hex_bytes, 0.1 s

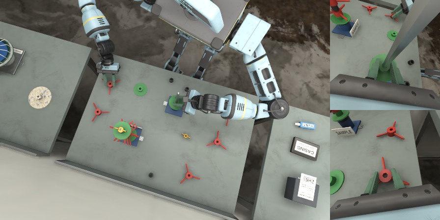R -313 1140 392, -4 71 -71, -100 1 6, 35. L 63 1043 263, -68 71 21, 29 0 96, 29. Camera 1960, 0 98 20, 100 0 0

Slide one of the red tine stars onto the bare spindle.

800800800800800800FFF7B37FF854800800800FFF
